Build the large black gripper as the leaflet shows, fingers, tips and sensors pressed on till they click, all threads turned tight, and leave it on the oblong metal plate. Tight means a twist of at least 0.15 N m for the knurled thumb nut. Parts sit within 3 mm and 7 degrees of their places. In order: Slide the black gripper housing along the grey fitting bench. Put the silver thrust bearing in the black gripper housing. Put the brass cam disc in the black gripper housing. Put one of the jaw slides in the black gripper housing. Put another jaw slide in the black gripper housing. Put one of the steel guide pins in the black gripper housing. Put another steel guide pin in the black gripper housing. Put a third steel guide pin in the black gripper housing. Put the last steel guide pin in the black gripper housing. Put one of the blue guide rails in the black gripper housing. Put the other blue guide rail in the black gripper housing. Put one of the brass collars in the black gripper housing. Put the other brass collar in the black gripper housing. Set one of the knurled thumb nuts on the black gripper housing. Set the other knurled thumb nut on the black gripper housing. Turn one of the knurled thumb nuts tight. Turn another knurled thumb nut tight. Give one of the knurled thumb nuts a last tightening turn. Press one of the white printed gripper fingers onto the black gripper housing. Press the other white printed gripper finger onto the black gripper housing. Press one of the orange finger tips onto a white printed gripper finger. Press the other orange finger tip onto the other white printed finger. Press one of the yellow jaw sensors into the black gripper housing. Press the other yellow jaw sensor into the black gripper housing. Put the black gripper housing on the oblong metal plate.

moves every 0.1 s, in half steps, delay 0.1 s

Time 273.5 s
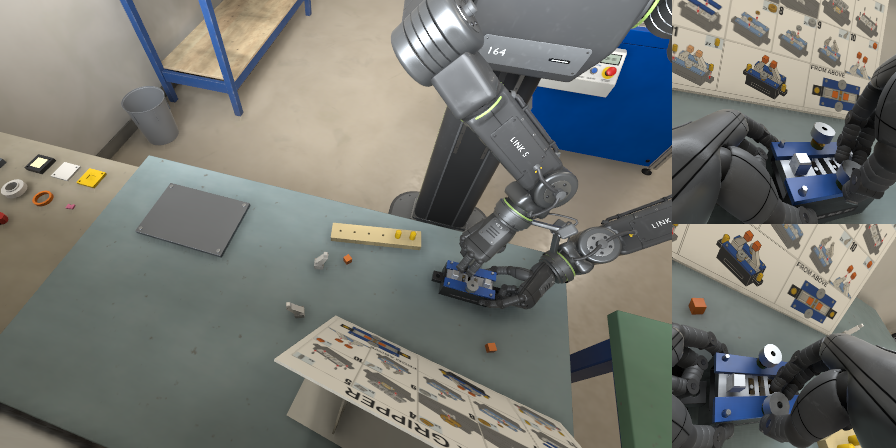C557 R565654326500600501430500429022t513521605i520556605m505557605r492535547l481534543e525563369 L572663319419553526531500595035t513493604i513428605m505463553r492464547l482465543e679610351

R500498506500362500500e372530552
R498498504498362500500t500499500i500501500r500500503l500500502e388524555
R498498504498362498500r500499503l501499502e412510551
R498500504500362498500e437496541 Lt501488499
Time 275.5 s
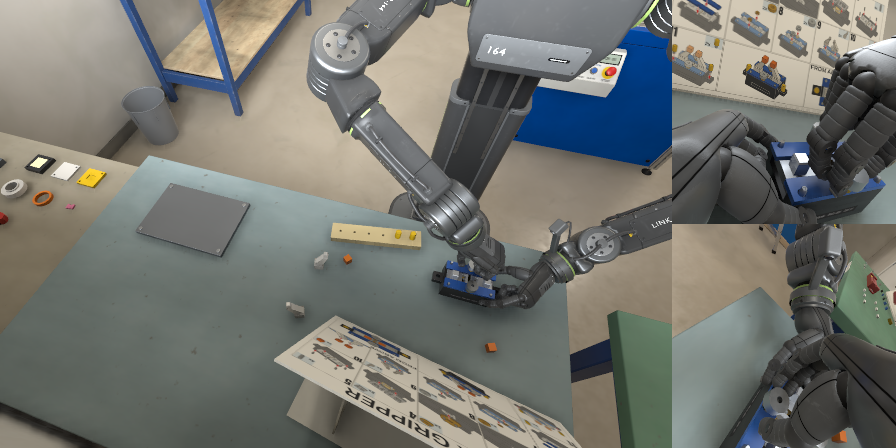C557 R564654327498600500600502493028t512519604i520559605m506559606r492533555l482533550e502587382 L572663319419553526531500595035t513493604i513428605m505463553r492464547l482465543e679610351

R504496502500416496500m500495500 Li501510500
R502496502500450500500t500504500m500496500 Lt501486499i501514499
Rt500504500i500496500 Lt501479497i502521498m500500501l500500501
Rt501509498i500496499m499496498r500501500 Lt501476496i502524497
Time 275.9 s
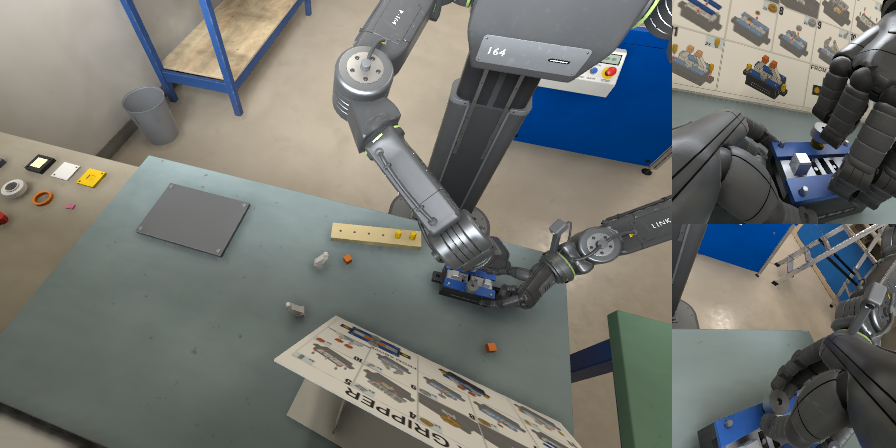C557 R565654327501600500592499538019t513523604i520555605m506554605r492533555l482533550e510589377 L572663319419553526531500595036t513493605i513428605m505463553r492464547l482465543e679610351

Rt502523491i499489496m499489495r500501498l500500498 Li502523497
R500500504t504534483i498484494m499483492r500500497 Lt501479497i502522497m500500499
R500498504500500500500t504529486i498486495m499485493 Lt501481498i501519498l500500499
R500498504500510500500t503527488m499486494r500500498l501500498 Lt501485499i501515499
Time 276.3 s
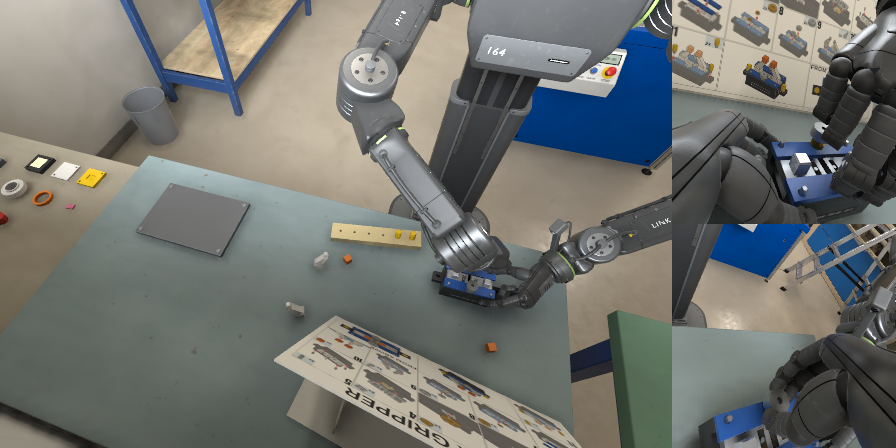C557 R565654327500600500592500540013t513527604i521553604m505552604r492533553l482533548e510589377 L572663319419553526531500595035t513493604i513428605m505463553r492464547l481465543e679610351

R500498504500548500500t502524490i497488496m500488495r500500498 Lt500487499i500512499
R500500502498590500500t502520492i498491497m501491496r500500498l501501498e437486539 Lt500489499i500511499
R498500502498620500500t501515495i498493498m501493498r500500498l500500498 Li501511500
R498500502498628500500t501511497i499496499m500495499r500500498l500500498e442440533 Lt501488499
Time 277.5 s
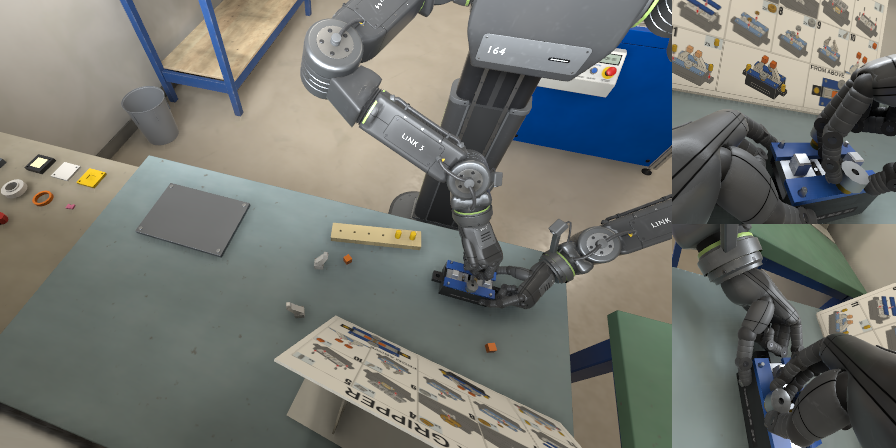C557 R565654327499600502526502403014t512526604i520553605m505553605r491535547l482535543e497586385 L572663319419553526531500595035t512493604i513428605m505463552r492464547l481465542e679610351

R500498500496640500500t503512496m500492497e580508442 Lt501488499i501512499
R502498502498638500500t502512496i499495498m500494498e608436417 Li501511500
R502498502498638502500r500501500e645380404
R498496500498638504500e670366416 Lt501489500
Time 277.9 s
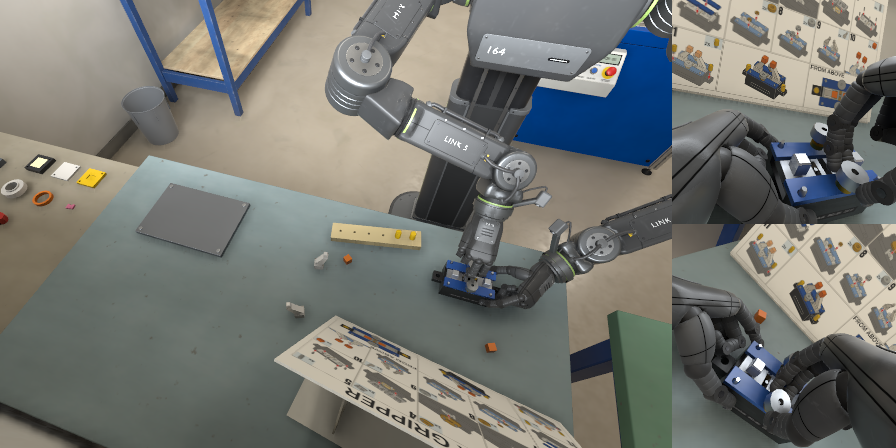C557 R565655327502600502448503414014t510526604i520553604m505554605r492536547l482535543e512579374 L572663319420553526531500595036t512494604i513428605m505463552r492464547l481465542e679610351

R496496500498638506500t505513496i499494499m500491497e668390443 Lt501487499i501512499
R496494500498608506500t506516495i499493498m500490496e630434468 Lt501483499i501516499
R496494500500564504500t506517494 Lt501479498i501521498
Rt506516495
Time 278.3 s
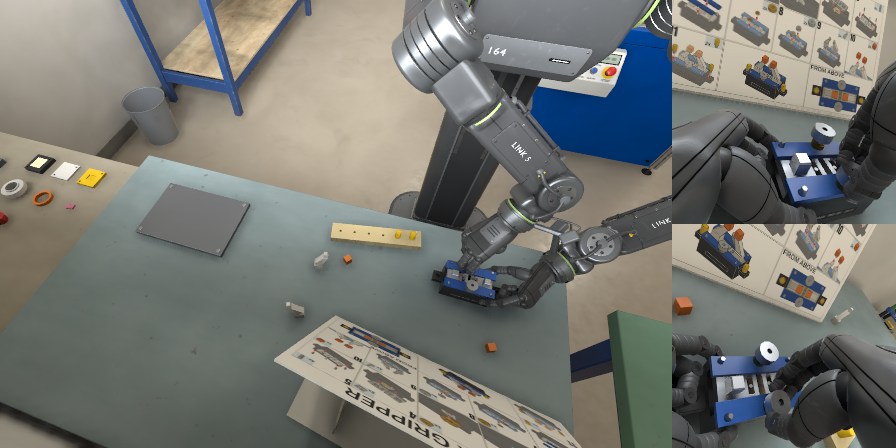C557 R565654327501600500407500462014t510525604i520552604m505553605r492536547l482535543e534565366 L572663319419553527531500595035t512493604i513428606m505463552r492464547l481465542e679610351

Rt507515496i499495499m499492497 Lt501480498
Rt507514496i499496499m499493497 Lt502479497i502522497
R498496504500502502500t507513496i499497499 Lt502477497i502524497
Rt507510497i499498499m500495498
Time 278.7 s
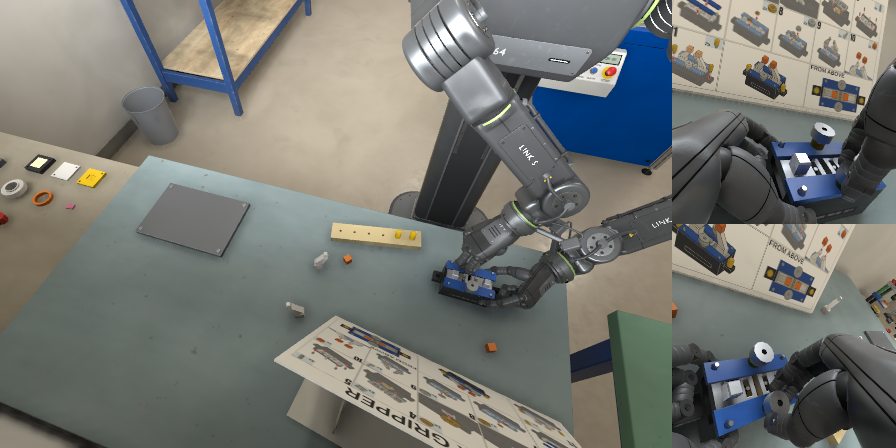C557 R565654327500600500406500466015t510525604i520552605m505553605r492536547l482535543e536565366 L572663319419553526531500595035t513492604i513428606m505463552r492464547l481465542e679610351

Rt506508498i499499500m500496499 Lt502478497i502523497
Rt504506499m500497499
Rt500502500i500499500m500499500
Rt499500500i500500499m500501500
Rt499499500i500501500m500502500 Lt501479497i501522497
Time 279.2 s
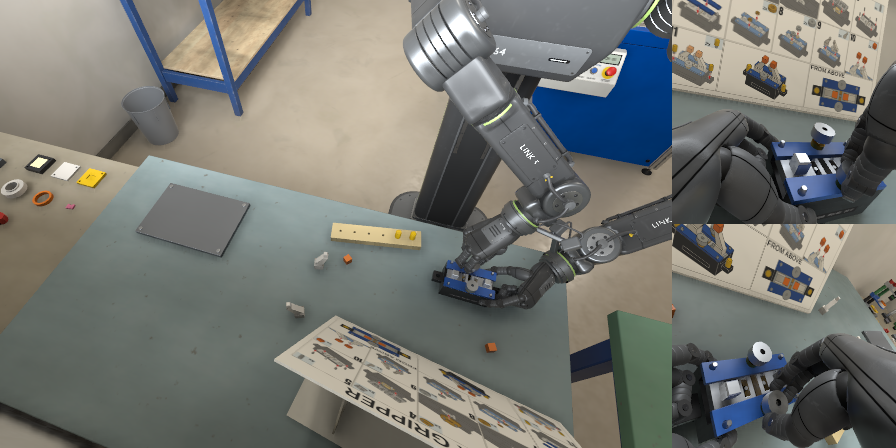C557 R565654327500600500406500466017t511523604i520553605m505553605r492536547l482535543e536565366 L572663319419553526531500595035t513492605i513428606m505463552r492464547l481465542e679610351

R500498502t500499500i500502500m500503500
Rt501498500i500503500m500503500
Rt501495500i500505500m500505500r500500501l500500501 Lt502481498i502520498
Rt502496500i500505500m500505500r500497503l500499504
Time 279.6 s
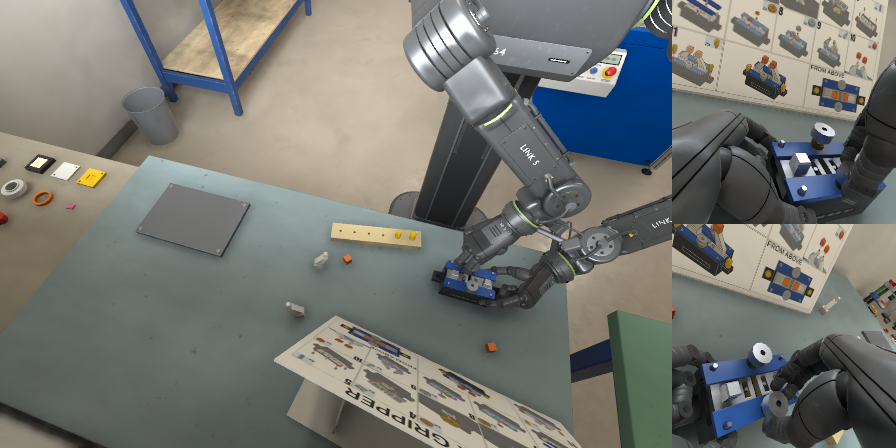C557 R565654327500600500406500466023t511521604i520556605m505557605r492536547l482535543e536565366 L572663319419553526531500595035t512492605i512428606m505463552r492464547l481465542e679610351

Rr500499504
Rr500498504l500499502 Lt501480497i501521497
R498500502500496500500t501500500i500501500r500500505l501498503
R498498502500482500500l501499503e482502503
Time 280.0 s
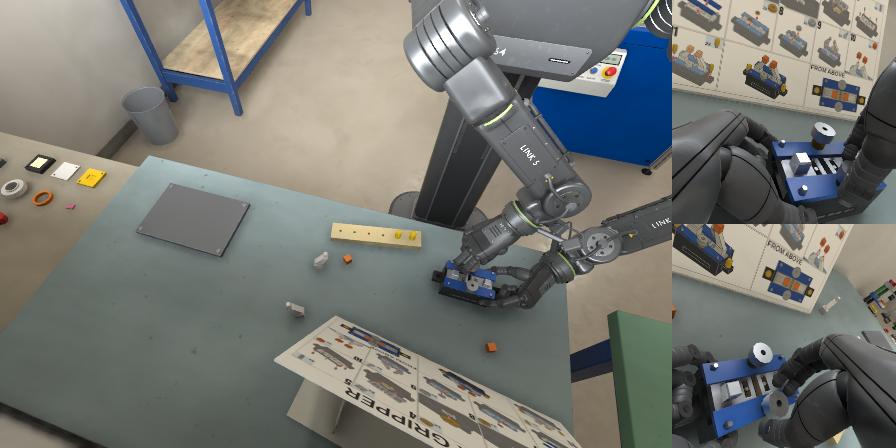C557 R565654327500600500406500466029t512518604i520560605m505561605r492534552l482533547e536565366 L572663319419553526531500595035t513492604i513428605m505463552r492464547l481465542e679610351

R498494502500468500500l501499502e472506504 Lt501481498i501519498
R498492504500458500500r500500502l500500501 Lt501483498i501517498
R498492504500454500500l500500501 Lt501486499i501515499
R498492502500452500500 Lt501487499i501514499
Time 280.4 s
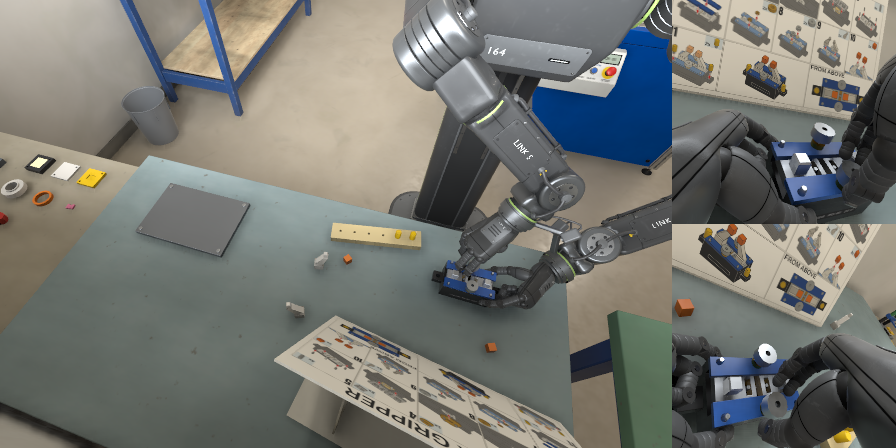C557 R565653327499600500415500447030t512518604i520560605m505561605r492534555l482532549e531564367 L572663319419553526531500595035t513493604i513428605m505463552r492464547l481465542e679610351

R500492502500452498500 Lt501488499i501513499
R498490502500452498500
R498490502500452500500 Lt501487499i501514499
R498490502500452500500e457498513
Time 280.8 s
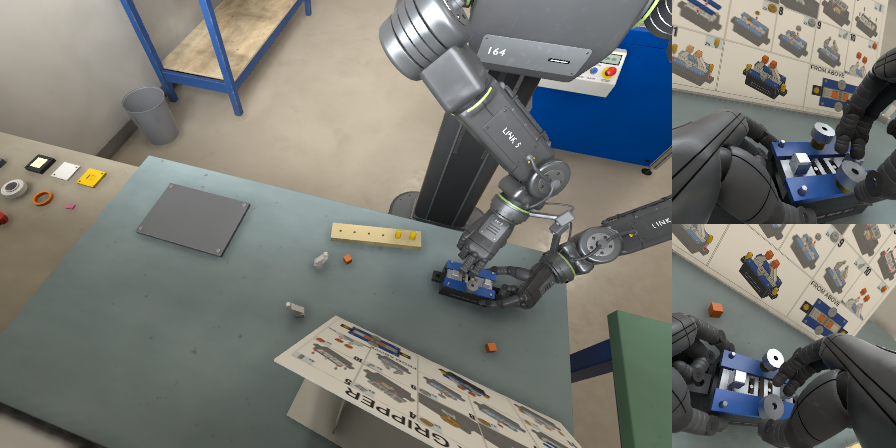C557 R565652326500600500434500425030t512518604i520560605m505561605r492534556l482532550e526561369 L572663319419553527531500595035t513493604i513427605m505463552r492464547l481465542e679610351

R498490500500452500500e445516516
R498492500500454500500e433528521
R498492498500454498500e434536523
R498490498500454498500e440528525
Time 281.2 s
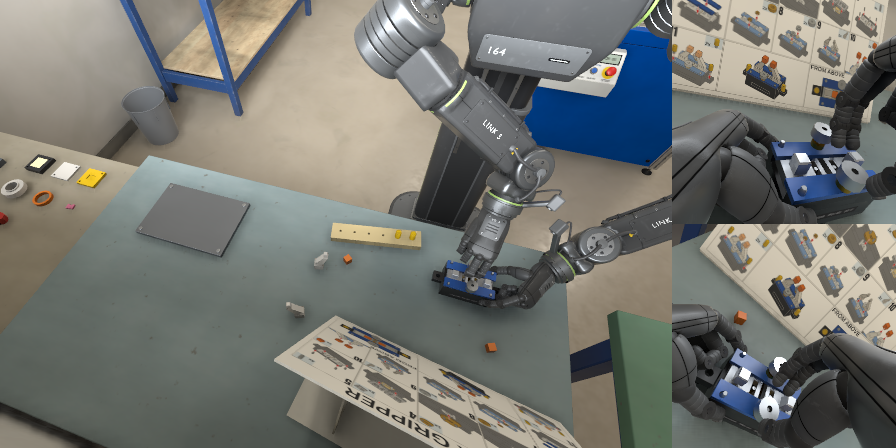C557 R565651326499600501457500410030t512518604i520560605m505561605r492534556l482532550e517564372 L572663319419553526531500595035t513493604i513427605m505463552r492464547l481465542e679610351

R498490498500452500500
R496490498498452500500 Lt501488499i501513499
R498490496498452500500
R498490496500454498500
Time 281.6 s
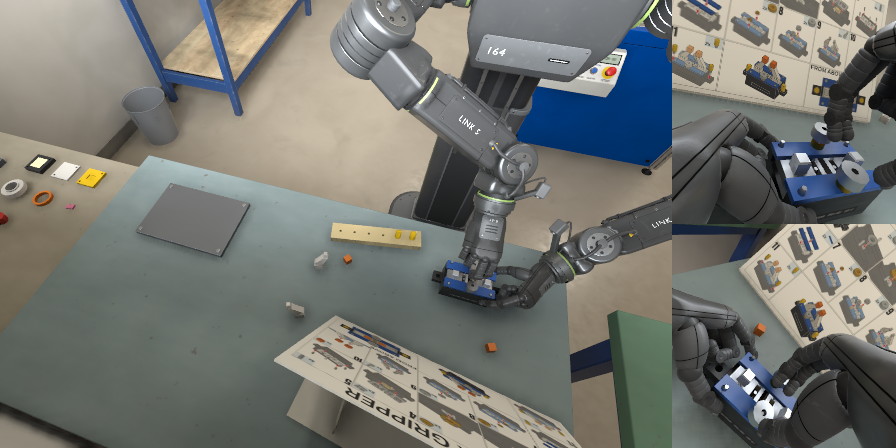C557 R564649325499600500484500401030t512518604i520560605m505561605r492534556l482532550e509565375 L572663319419553526531500595035t513493604i513427605m505463552r492464547l481465542e679610351

R496490494500454498500
R496490494500454498500e479478516 Lt501489500i501512500
R495490492500452500500e483480513
R495490492500452500500e477494516 Li500512500
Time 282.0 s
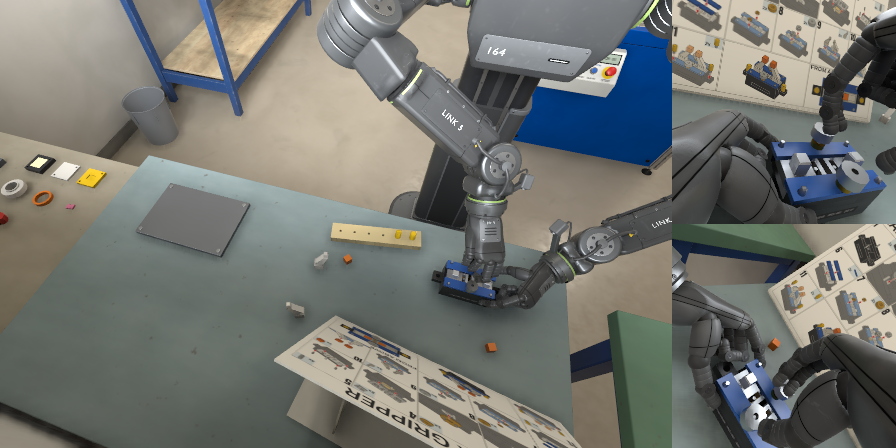C557 R564648324499600500512500401030t512518604i520560605m505561605r492534556l482532550e506562378 L572663319419553526531500595036t513493604i513427605m505463552r492464547l481465542e679610351

R495490492500452500500 Lt501485499i500516499
R495492490500454498500e485498511 Lt502478497i502523497m500500501l501500501
R495492490500454498500e489498509 Lt503471494i503529494
R495494490500454500500e491502507 Lt502472495i502528495
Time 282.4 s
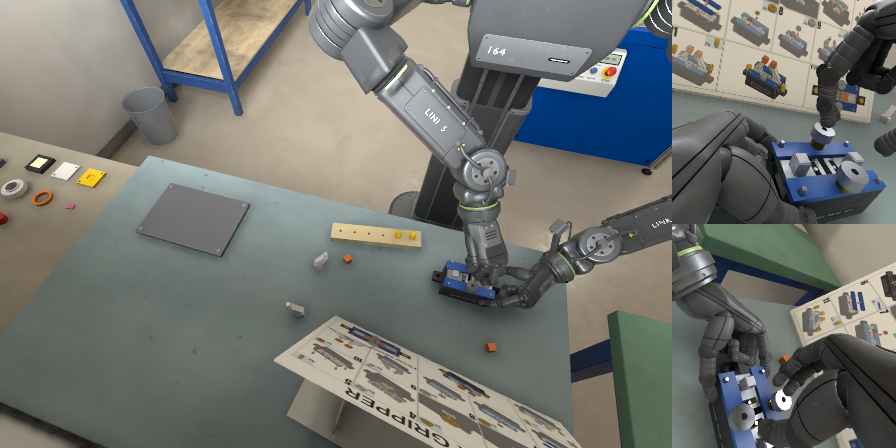C557 R563647322499600500539501408030t512518604i520560605m505561605r492534556l482532550e503561380 L572663319419553526531500595035t513492605i513428605m505463553r492464547l482465543e679610351

R495494490500452500500e496502502 Lt502475496i502526496
R495496490500452500500e500500500 Lt502479497i502522497m500500499l500499500
R495496490498452498500e502502498 Lt502482498i502518498
R497496490498452498500e496518500 Lt501486499i501514499
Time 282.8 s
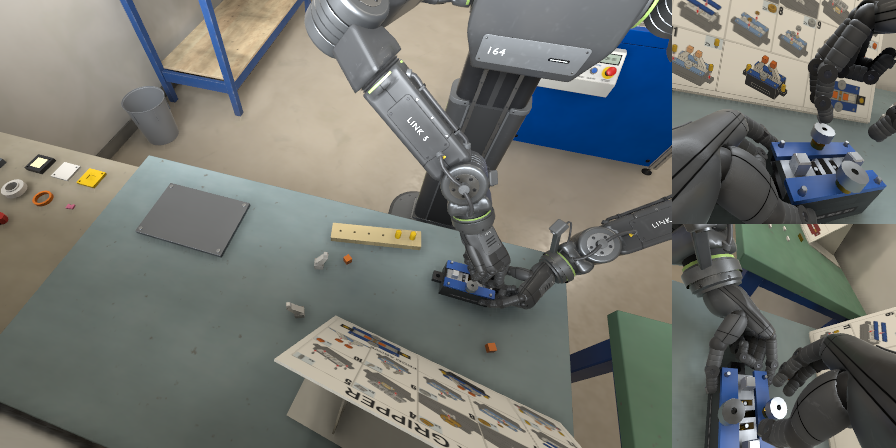C557 R562646320499600501563501422030t512518604i520560605m505561605r492534556l482532550e502561381 L572663319419553526531500595035t513493605i513428605m505463553r492464547l482465543e679610351

R497498492498452498500 Lt501488499i500513499
R498498494498452498500 Li500513499
R498500496500452500500 Lt501487499i501514499
R496500496500452500500 Lt501485499i501516499
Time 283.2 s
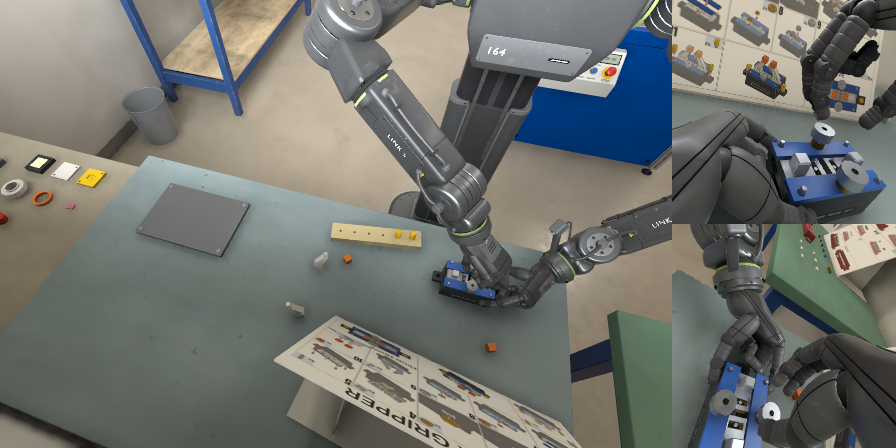C557 R562646318499600500582500442030t512518604i520560605m505561605r492534556l482532550e499570382 L572663319419553526531500595035t513493604i513427605m505463552r492464547l482464543e679610351

R498502496500452500500
R498502496500452498500
R498502496500452498500 Lt501484499i501517499
R498502496500452500500
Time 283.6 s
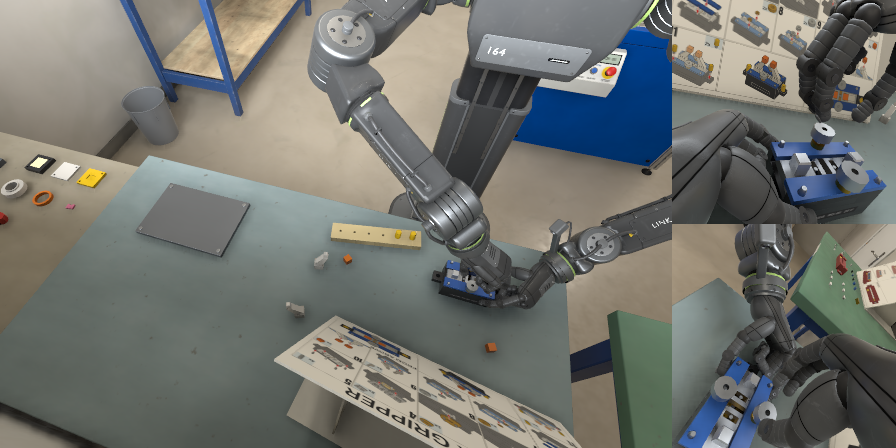C557 R561646317500600500595500467030t512518604i520560605m505561605r492534556l482532550e500579381 L572663319419553526531500595035t513493605i513428605m505463552r492464547l482464543e679610351

R498502498498452500500e532526477 Lt501483498
R498502498498452500500 Lt502481498i502520498
R500502498500452500500 Lt502479497i502522497
R500502498500452500500
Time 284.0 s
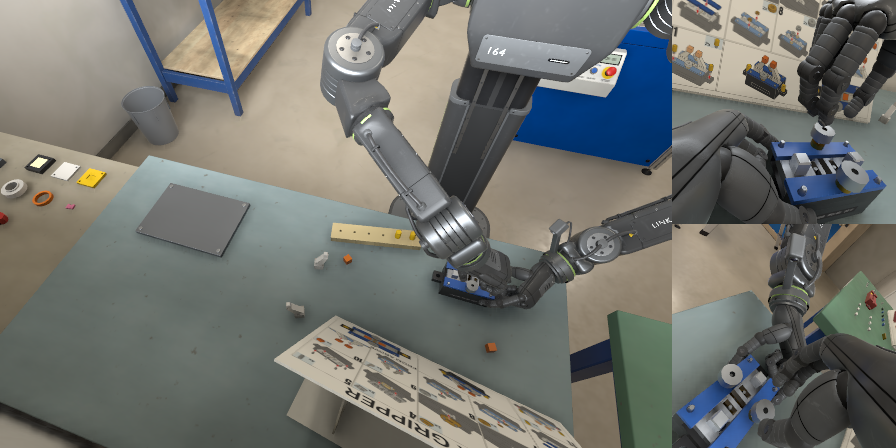C557 R561647316500600500600500495030t512518604i520560605m505561605r492534556l482532550e506583378 L572663319419553526531500595035t513493605i513428605m505463552r492464547l482464543e679610351

R500504500500452500500 Li501521497
R500502500500454500500 Lt501481498i501520498
R500504502500454500500 Lt501483498i501518498
R500502502500454500500 Lt501484499i501516499
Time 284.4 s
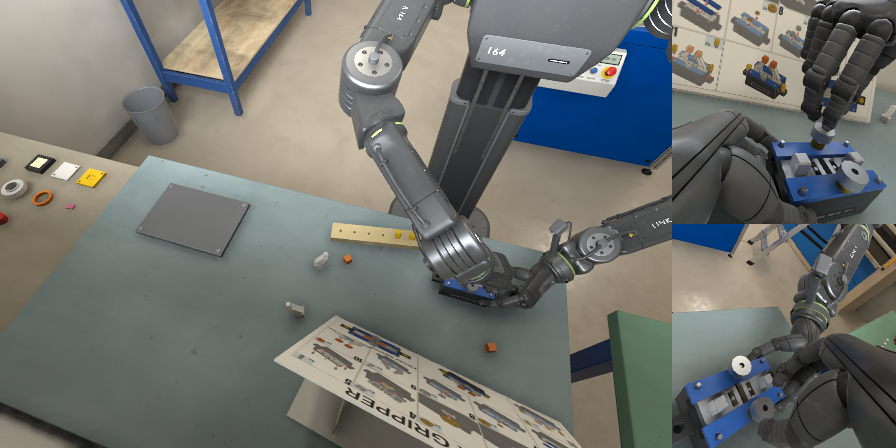C557 R561648315500600500597500523030t512518604i520560605m505561605r492534556l482532550e513586374 L572663319419553526531500595035t513493605i513428605m505463552r492464547l482464543e679610351

R500502502500458500500e558498475 Lt501485499i501515499
R500500502500470500500 Lt501486499
Lt501484498i501517499
Lt502482498i502519498
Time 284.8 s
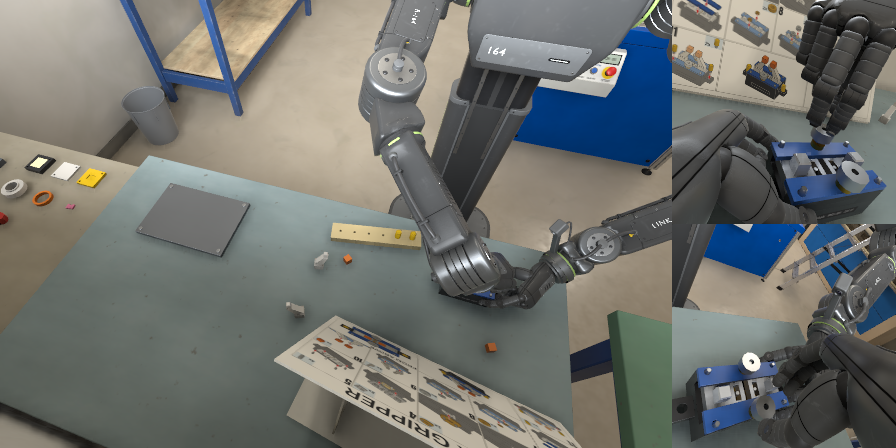C557 R561648315501600500591499541030t512518604i520560605m505561605r492534556l482532550e520586371 L572663319419553527531500595035t512493605i513428605m505463552r492464547l482464543e679610351

Lt502481498
hold
Lt501482498i501519498
R498504504498502500500 Li501518498
R498514506498504502500 Lt501483498
R498522506
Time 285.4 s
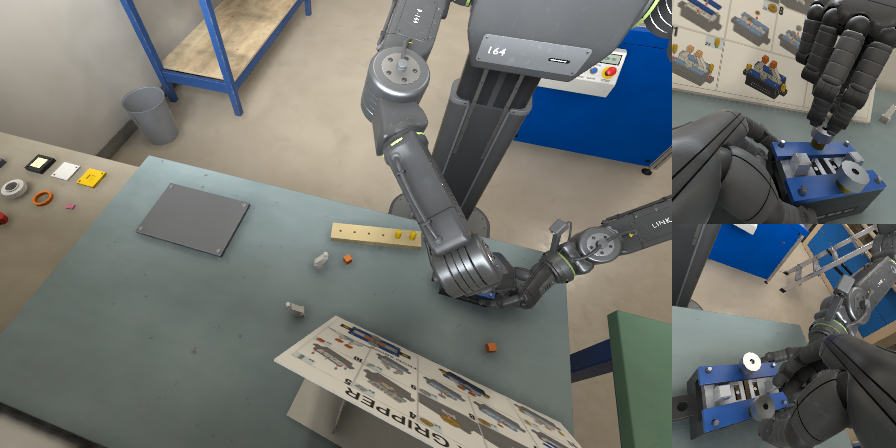C557 R561649315500600500591500541030t512518604i520560605m505561605r492534556l482532550e520586371 L572663319419553526531500595035t513493604i513428605m505463552r492464547l482464543e679610351

R498526504
R500522504 Li501517498
R500516504 Lt502484499i501516499
hold
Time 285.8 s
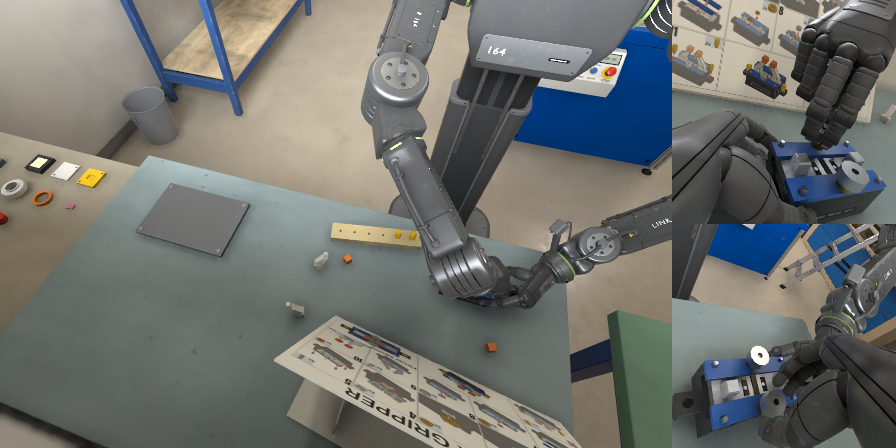C557 R561653315500600500591501540030t512518604i520560605m505561605r492534556l482532550e521589371 L572663319419553526531500595035t513493604i513428605m505463552r492464547l482464543e679610351

Lt501485499
Lt501484499i501517499
Rt500504500i500497500m500496500 Lt501482498i501519498
Rt500505500i500496500m500495500 Lt501481498i501520498
Rt500505500m500495500 Lt502480497i502521497
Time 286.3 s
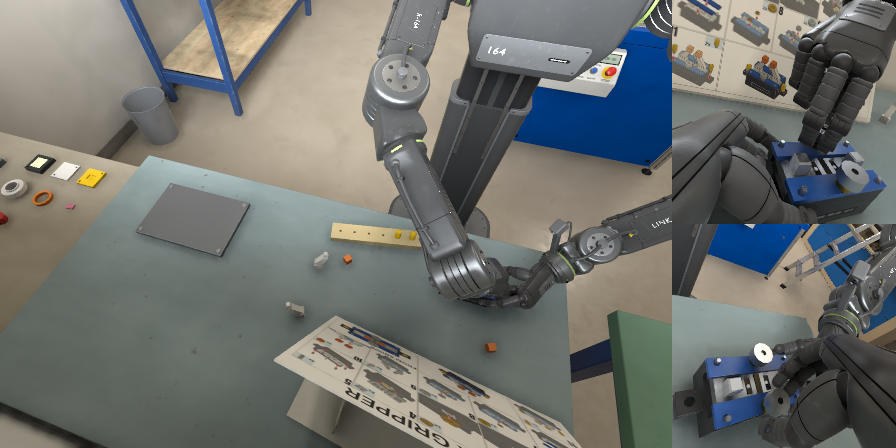C557 R561654315500600499591501540024t513521604i520558605m505558605r492534556l482532550e521589372 L572663319419553526531500595035t513493605i513428605m505463552r492464547l482464543e679610351

Rt500504500i500496500m500495500 Li502520498
Rt500504500i500496500 Lt502481498
Rt500502499i500499500m500498499 Lt502483498i501518498
Rt501516495i499494498m500493497r500500498l500501499 Lt501485499i500516499
Rt502523491i498491497m500489495l501500498 Lt501486499i500515499
Rt502521492r500500497 Li501514499
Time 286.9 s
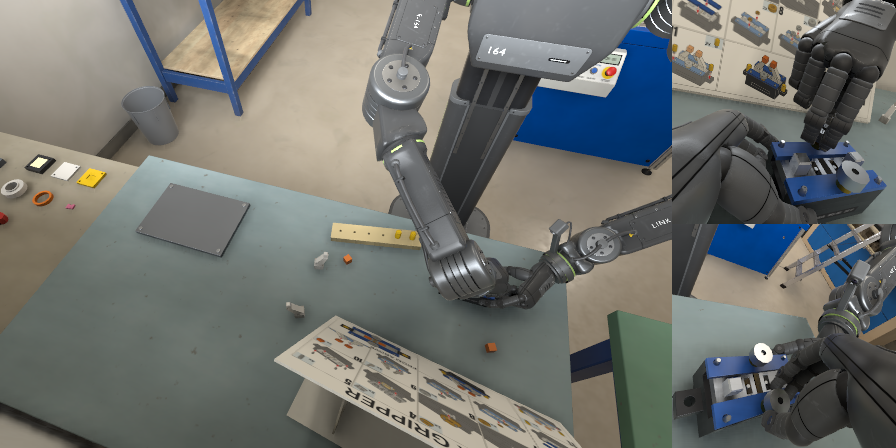C557 R561654315500600499592501540014t513527604i520554605m505553605r492534554l482533548e521589372 L572663318419553526531500595035t513493604i512428605m505463552r492464547l482464543e679610351

Rt502520492i499490497m500489495l501500498 Lt501485499i501515499
R500498504t502519493m499489496r500500498l500500498 Lt501484499i501516499
Rt501518493i499491497m499490496r500500498l500500498 Li501517499
Rt501517494r500500498l500500498 Lt501483498
Rt501516495i499493498m500492497r500500498 Lt502481498i502519498
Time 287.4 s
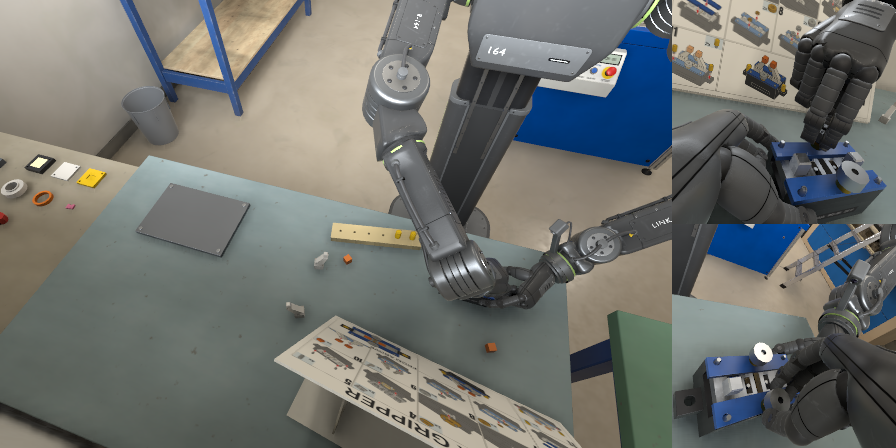C557 R561654315500600499592501540014t513526604i520553605m505553605r492534551l482533545e521589372 L572663319419553526531500595035t513493605i513428606m505463552r492464547l482464543e679610351

Rt501514495i499494498m500493497r500500498l500501498 Lt502479497i502522497
Rt500514496r500500498
Rt500513496m500494498r500501498e506512500 Li501521497
R500498504500502500500l500501499 Lt501481498i501519498
R498498504500538500500 Lt501482498i501518498
R498500504500584500500m500493497r499501499 Lt501484499i501517499
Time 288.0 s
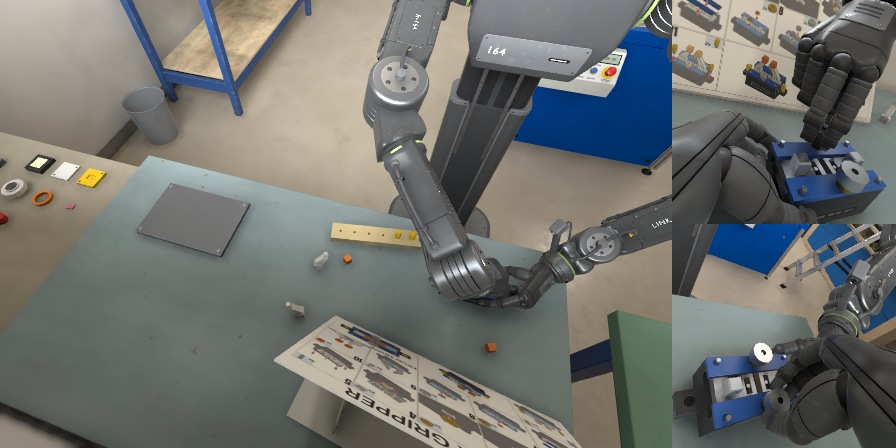C557 R561654315499600500592501539014t513526604i520554605m505553605r492535548l482534543e519590372 L572663319419553526531500595035t513493605i513428605m505463552r492464547l482464543e679610351

R498498502498620500500 Lt501485499i501516499
R498498502498634498500t502514495l500501499 Li501515499
R498498502498626496500t502515495i499493498m500492497r500501499 Lt502482498i502519498
R500498504498608496500t502516495i498492498 Lt502478497i502523497
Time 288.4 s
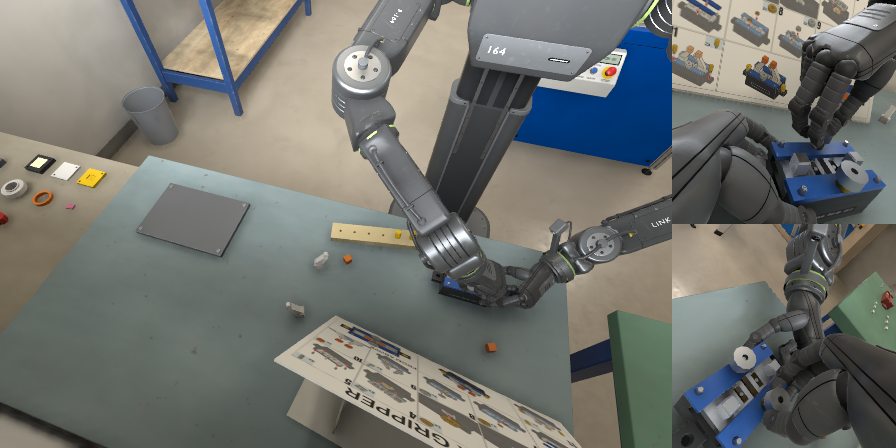C557 R561654315497600500597503474014t513527604i520554605m505553605r491535547l482535543e503586381 L572663319419553526531500595035t512492605i513427606m505463552r492464547l482464543e679610351

R502498504498594496500t501517494m500491496e482426501 Li502524497
R500498504498586496500e503418488 Li502523497
R500498504498584496500t501516495m500492497 Lt502480497i502522497
R500498504500584496500 Li502521497
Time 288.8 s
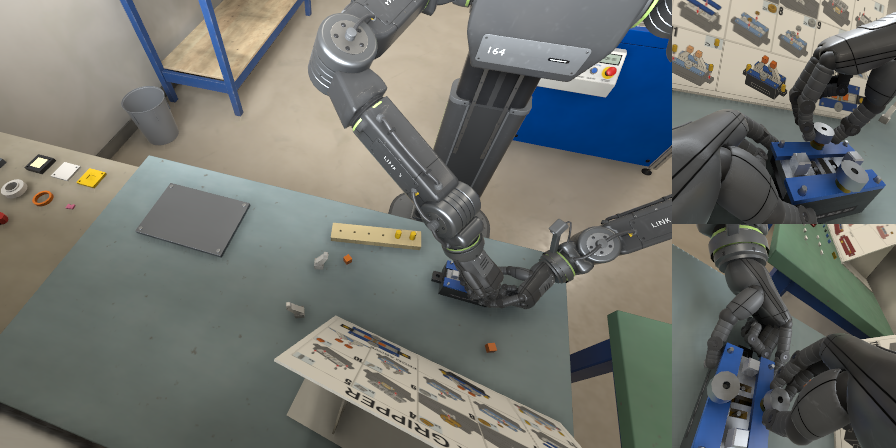C557 R561654315498600500568502427014t513526604i520554605m505552605r492536547l482535542e501575381 L572663319419553526531500595035t513492605i513428606m505463552r492464547l482464543e679610350

R502498502500588498500t501515495m500493497e502520500 Lt501482498i501520498
R500498502498604500500t501514495i499493498 Li501519498
R500498500496622500500t502512496i499494498e533546481 Lt501484499i501516499
R500498500496636500500m499493497e556540468 Lt501486499i501515499
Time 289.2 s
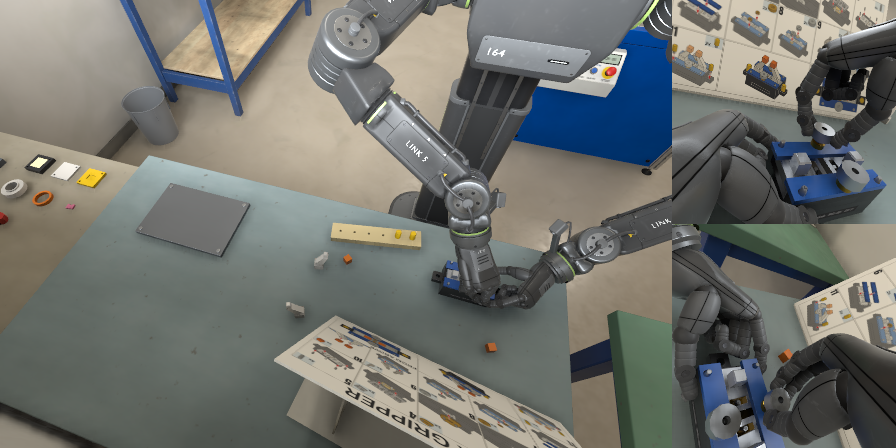C557 R561654316499600502520502402014t512527604i520554605m506553605r492536547l482535542e502579380 L572663319419553526531500595035t513493605i513428605m505463552r492464547l482464543e679610351

R500498500498642500500e584504449 Li501514499
R500498502498644502500t502515495e613472437 Lt501484498i501517498
R500498502500644504500t502516495m500493498e637442435 Lt501482498i501519498
R498498502500644504500t502517494i499493498m500493497e658430441 Le496500498
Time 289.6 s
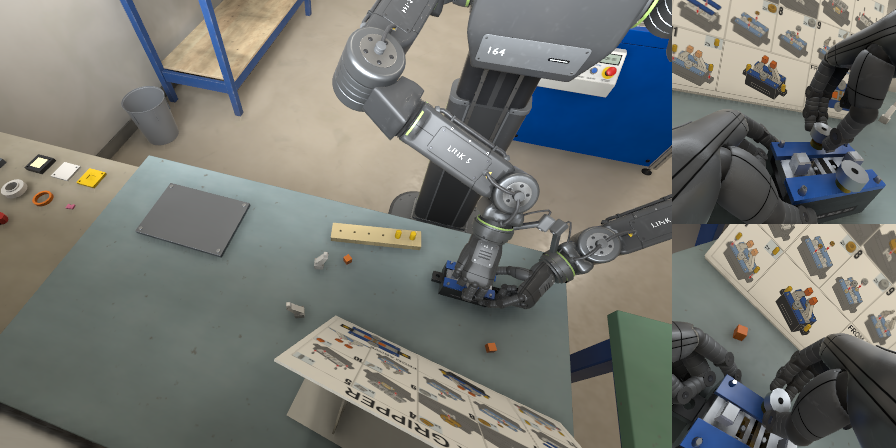C557 R561654316502600501443502418014t512526604i520553604m505552604r492536547l482535542e518577371 L572663319419553526531500595035t513492605i513427605m505463552r492464547l482464543e679610351

R498496502500638504500t502514496i499495499m500494498e661436457 Lt501484498i501518499
R498494502498596504500t501505499i500498500m500498499 Lt501485498i501517499
R498494502498540504500t500499500i500501500m500501500 Li501516499
R496496502500470502500t500499500i500502500m500501500e478500504 Li501518499
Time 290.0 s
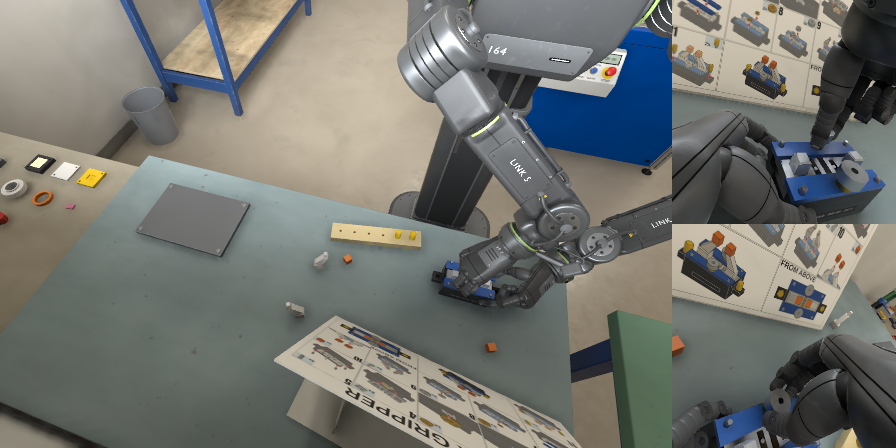C557 R561654315501600500404501473015t511525604i520553605m505553605r492536547l482535542e538569366 L572663319419553526531500595035t513492604i513427605m505463552r492464547l482464543e679610351

R498498502500416500500t501499500i500503500m500502500 Lt501484498
R498498502500382500500t501499500i500503500m500503500e409488521
R500498506502368500500t500499499i500503500m500504500e392502531
R500498506502364500500t499499499i500501500e371532544 Lt501482498i501520498
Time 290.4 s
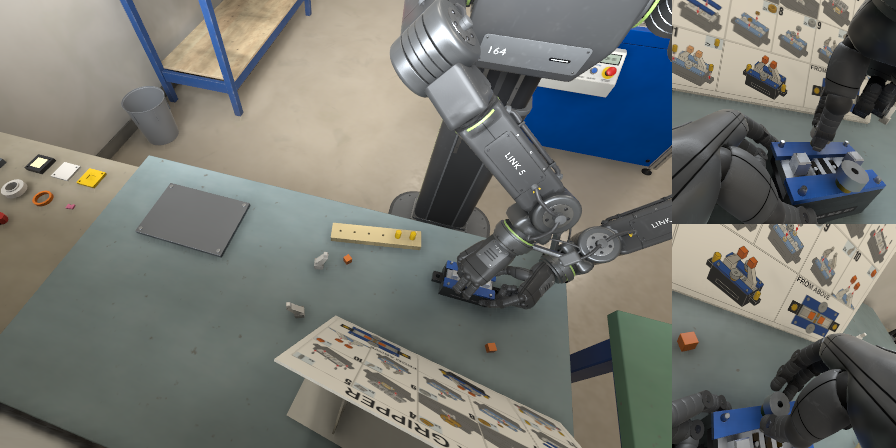C557 R561654315500600500426500433022t513521605i520556605m505555605r492536547l482535542e525567368 L572663319419553526531500595035t513492604i512427606m505463552r492464547l482464543e679610351

R500498506500362498500 Li502520498
R498498504498362498500t500499500m500501500r500499502l500499502
R498498504498364498500i500501500m500501500r500499503
R500496504498382498500t501499501i500502501r500497504l501498505e456484528 Li501519498
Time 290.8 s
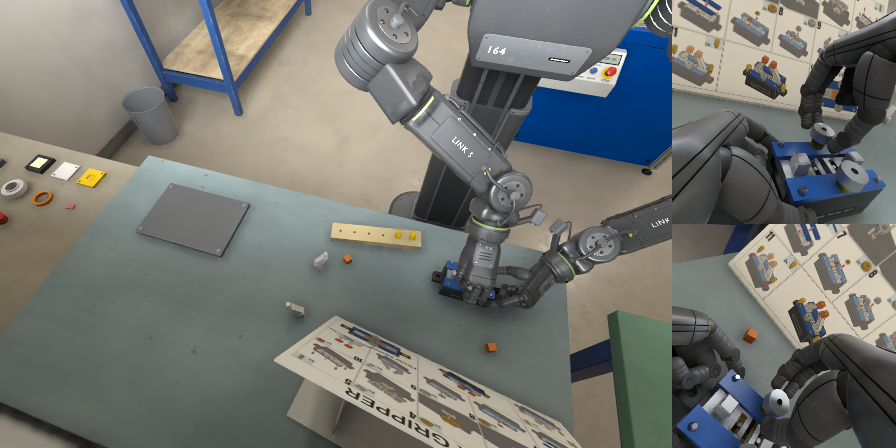C557 R561654315499600501496501400024t512520604i520557605m505558605r492535548l482535543e508569376 L572663319419553526531500595035t513492604i513428606m505463552r492464547l482464543e679610351

R500496504500402498500m500501501r500499505l500499503e473486518
R500498504500416498500m500501500e496480504
R498496500500426498500r500501503l500500501e512474495 Lt501484498i501518498
R500496498498434498500r500500502l500500501 Li501517499
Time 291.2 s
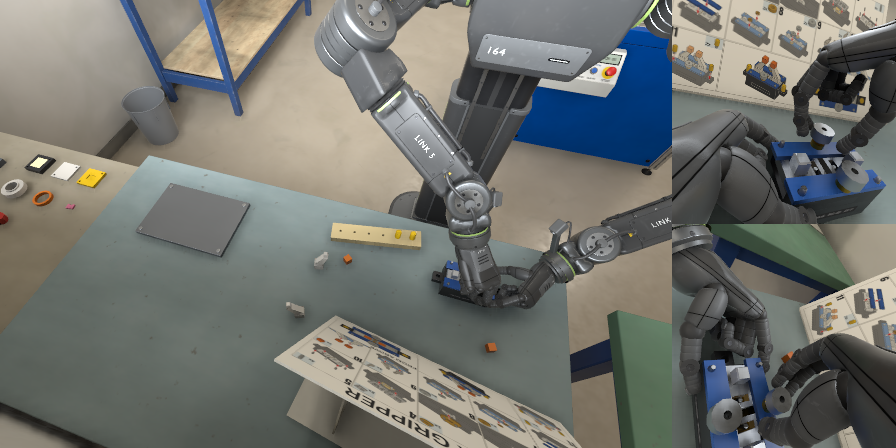C557 R561654316498600502552503415027t513519605i520559606m505559605r492534553l482533547e506566378 L572663318419553526531500595035t513492604i513428606m505463552r492464547l482464543e679610351

R502494496496440496500r500500502e473558514 Lt501485499i501516499
R502496500498442496500l500500501 Lt501486499i501515499
R498498504500442498500l500500501e470604524 Lt501485499i501517499
R496498502500428500500l501500501 Lt501483498i502518498
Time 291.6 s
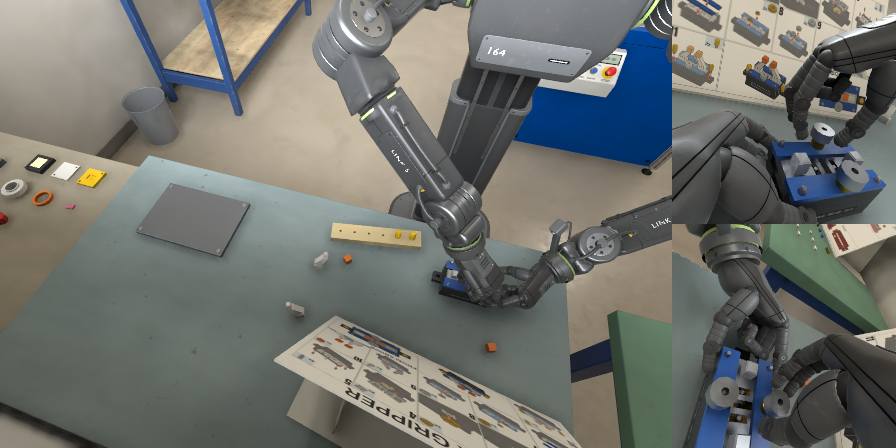C557 R561654315499600500578501438027t513519605i520559606m505559605r492534555l481533548e501576380 L572663319419553526531500595035t513493604i513427606m505463552r492464547l482464543e679610350

R498500504500404500500l501500501 Lt501482498i502519498
R500500504500380498500 Lt501481498i501520498
R502498504500366496500l500500501e599546452 Lt501483498i501518498
R502496504500380496500t500506500i500494500m500496501 Lt501484499i501517499
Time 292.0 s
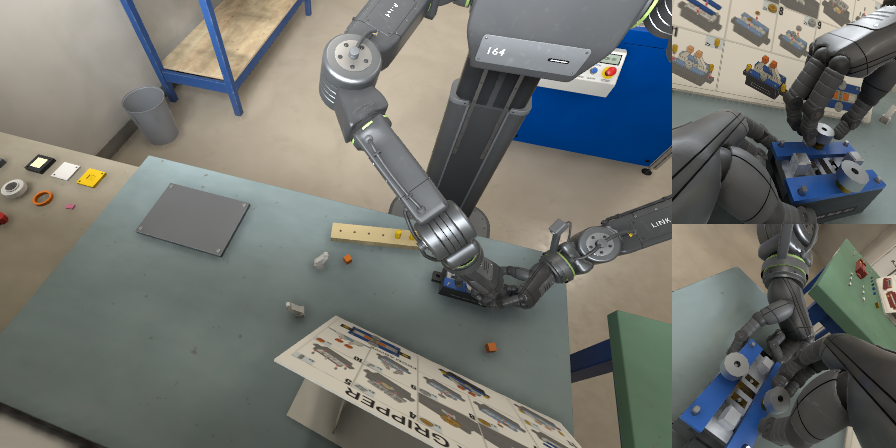C557 R560654315498600500599502490027t513519605i520559606m505559605r492534555l482533549e509589377 L572663318419553526531500595035t513493604i513428605m505463552r492464547l482464543e679610351

R504494504500412496500 Lt501485499i501516499
R502496506500446498500m500495500 Lt501486499i501515499
Rt500505499i499496499 Lt501485499i501516499
Rt501512497i499493498m500495498r500500498l500500499 Lt501483498i501518498
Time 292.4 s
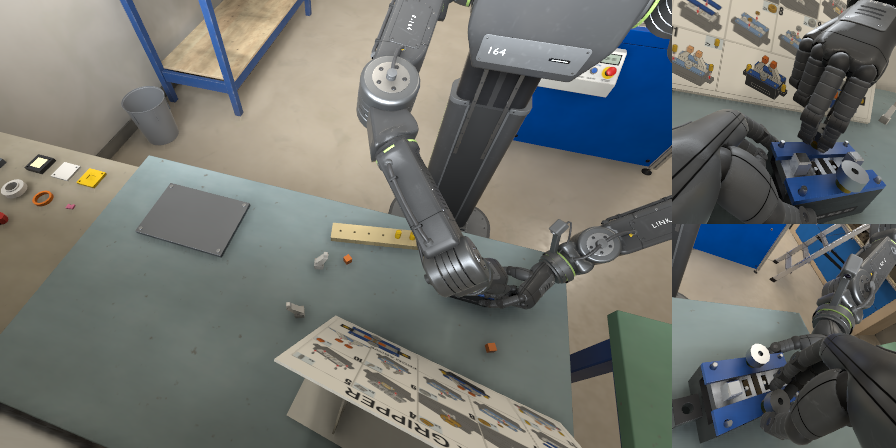C557 R561654315501600500592499538018t513524605i520554606m505555606r492534555l482533550e520590372 L572663318419553526531500595035t513493604i513427605m505463552r492464547l482464543e679610351

Rt501515495i499492497m500494497l500500498 Li501519498
R500498502t501513496i499494498m500495498r500500497l501500498 Lt501482498
Ri499494498l501500498 Lt501483498i501518498
Rt500511497r500500498l501501498
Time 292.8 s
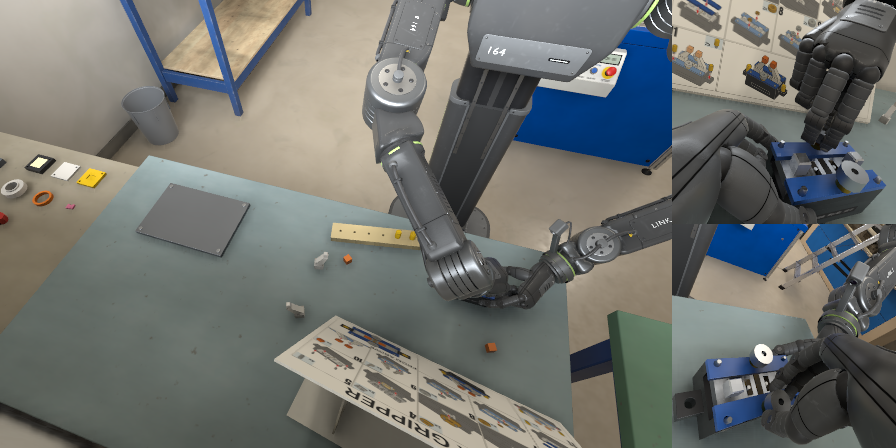C557 R561654315501600500592500540015t513526604i520553605m505553605r492534553l482533548e521590372 L572663318419553526531500595035t513493604i512428605m505463552r492464547l482464543e679610351

R500498504500508502500r500500498l500500498 Lt501485499i502516499
R500498502500546502500r500500498l500500498e453488518
R498498502498590502500t500510497r500500498l500500498 Lt501486499i502515499
R498498504498624500500i499494499m500496499r500500498 Lt501485499i501516499
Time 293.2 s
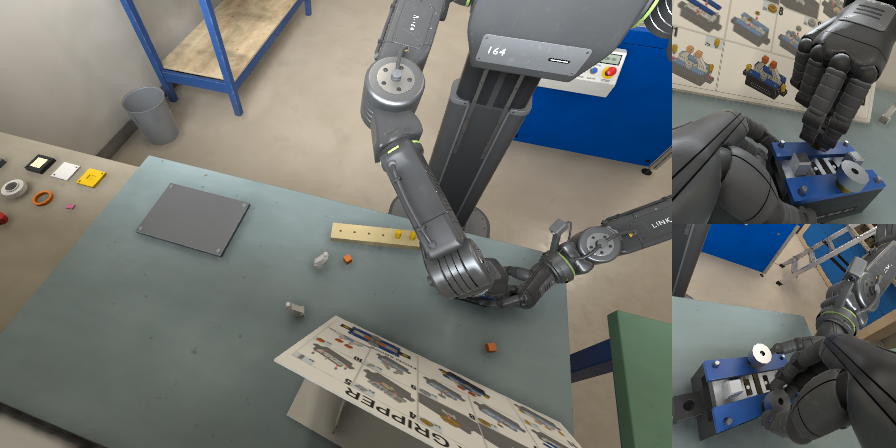C557 R561654315499600500596501527015t513526604i520553605m505553605r492534551l482534545e514589374 L572663318419553526531500595035t513493604i513428605m505463552r492464547l482464543e679610351

R498498504498634498500t500508498i499495499m500497499r500500498l500501498e405452548 Lt501484498i501518498
R500498504498618496500r500501498
R500498504498596494500t500506498m500497499e474422506 Lt501483498
R500498502498580496500t500506499i499495499 Lt500484499i501518499
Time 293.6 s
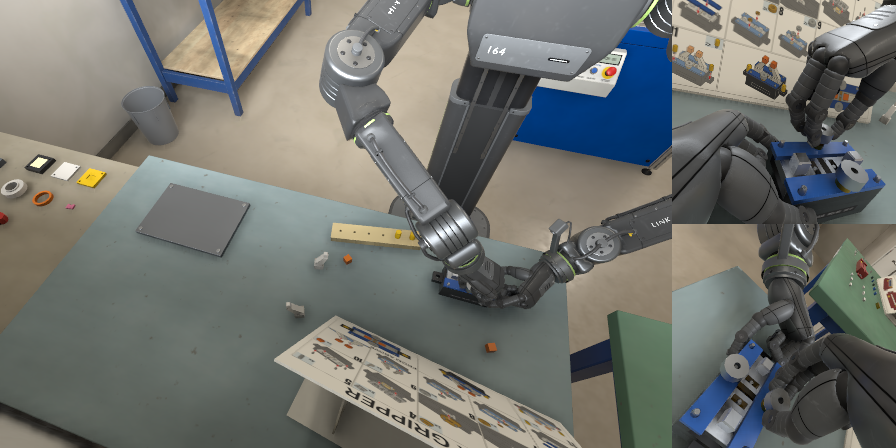C557 R561654315497600500590502457015t512526604i520553606m505554605r492534548l482535543e502579380 L572663319419553526531500595035t513492604i513427605m505463552r492464547l482464543e679610351

R500498502498572498500t501505499i499496499m500498500r500501501l500500501 Lt500486499i501516499
R498496502498562498500e566386467 Lt500487499i501515499
R498498506502552498500t501505499i499497499m500499500r500500502l500499502 Lt500485499i501517499
R500498506502544498500t500504499i499498499m500501500 Lt501484498i502519498
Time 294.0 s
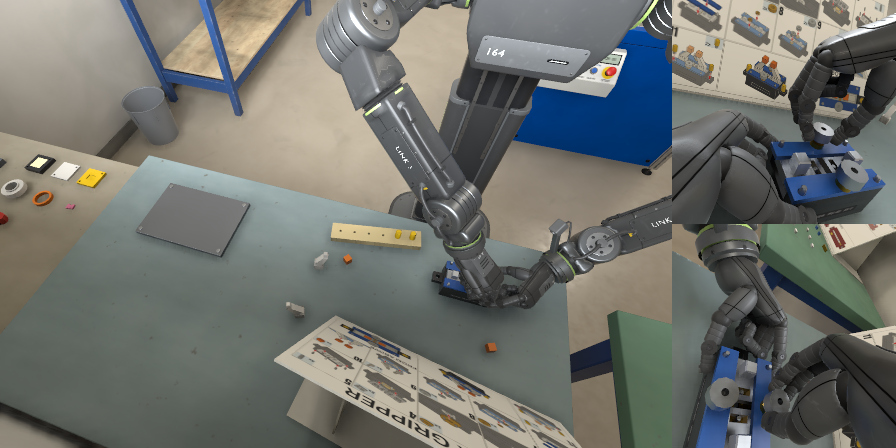C557 R561654315498600499566501424016t513524605i520553606m505553605r492535549l482535544e509561376 L572663319419553526531500595035t513492605i513427605m505463552r492464547l482464543e679610350

R498500504500544498500r500499502l501499502 Lt501483498
R498498502498544500500t501503499r500499502l501500502
R498498502498544500500t502504499m500498499r500500502 Li501518499
R498498502498550500500t502507499i499495499m500496499e492534503 Lt501485498i501517499
